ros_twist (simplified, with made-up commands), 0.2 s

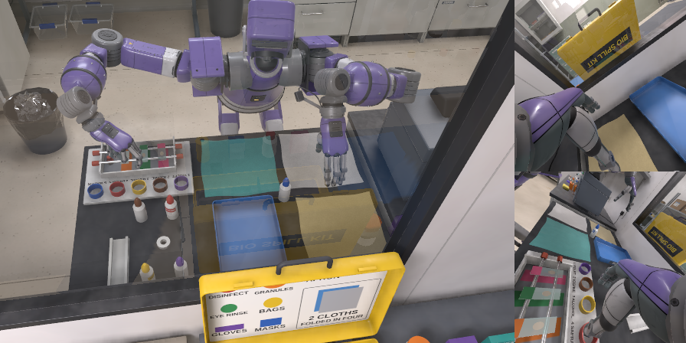R 343 -456 136, 1 1 -100, 49 87 2, 77, tips 15 1 125, 23 92 126, 6 93 126, -10 40 66. L 546 88 262, 0 0 -100, -100 0 0, 96, tips 15 12 123, 21 -106 124, 4 -106 125, -13 -107 122. Base. Camera 1295 -255 1169, -63 14 -76, 16 99 5

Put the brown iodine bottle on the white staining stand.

right_twist: {linear: {x: 0.050, y: 0.012, z: 0.003}, angular: {x: 0.00, y: 0.00, z: -0.27}}
right_gripper: {position: 0.058}
right_thumb: {thumb_x: 0.000, thumb_y: 0.038, thumb_z: 0.001}
right_index: {index_x: 0.000, index_y: -0.040, index_z: 0.000}
right_middle: {middle_x: 0.000, middle_y: -0.036, middle_z: 0.000}
right_ring: {ring_x: 0.000, ring_y: 0.000, ring_z: 0.000}
left_twist: {linear: {x: 0.000, y: 0.000, z: 0.000}, angular: {x: 0.00, y: 0.00, z: 0.00}}
left_gripper: {position: 0.096}
left_thumb: {thumb_x: 0.000, thumb_y: 0.000, thumb_z: 0.000}
left_index: {index_x: 0.000, index_y: 0.000, index_z: 0.000}
left_middle: {middle_x: 0.000, middle_y: 0.000, middle_z: 0.000}
left_ring: {ring_x: 0.000, ring_y: 0.000, ring_z: 0.000}
cmd_vel: {linear: {x: 0.000, y: 0.000}, angular: {z: 0.00}}
